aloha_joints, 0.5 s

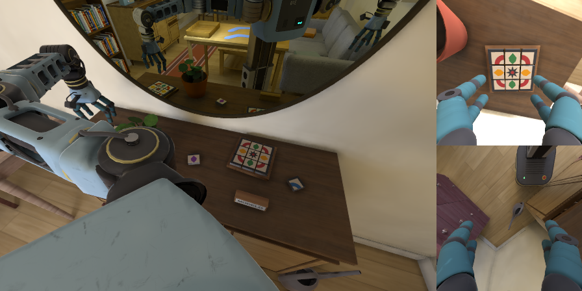R joints -12 113 19 127 -68 81 132, 363 -303 231, 0 0 -100, 0 100 0, 112, tips 19 -66 131, 19 66 131, -19 66 131, -19 -66 131. L joints 82 135 -93 67 -83 83 79, -23 747 154, -2 2 -100, -84 54 3, 74, tips 19 45 131, 19 -45 131, -19 -45 131, -19 46 131. Torso joints 803. Base. Head 58 50. Camera 91 66 589, 34 54 -77, 85 -53 0
[1.439, 2.359, -1.631, 1.171, -1.450, 1.450, 1.370, 0.66, 0.019, 0.045, 0.131, 0.019, -0.045, 0.131, -0.019, -0.045, 0.131, -0.019, 0.046, 0.131, -0.209, 1.970, 0.330, 2.219, -1.195, 1.417, 2.298, 1.00, 0.019, -0.066, 0.131, 0.019, 0.066, 0.131, -0.019, 0.066, 0.131, -0.019, -0.066, 0.131, 0.803, 0.000, 0.000, 0.000, 1.007, 0.871]

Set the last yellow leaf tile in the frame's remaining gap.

[1.422, 2.347, -1.589, 1.075, -1.420, 1.511, 1.289, 0.67, 0.019, 0.046, 0.131, 0.019, -0.046, 0.131, -0.019, -0.045, 0.131, -0.019, 0.045, 0.131, -0.209, 1.969, 0.329, 2.220, -1.197, 1.416, 2.299, 1.00, 0.019, -0.066, 0.131, 0.019, 0.066, 0.131, -0.019, 0.066, 0.131, -0.019, -0.066, 0.131, 0.803, 0.000, 0.000, 0.000, 1.004, 0.871]
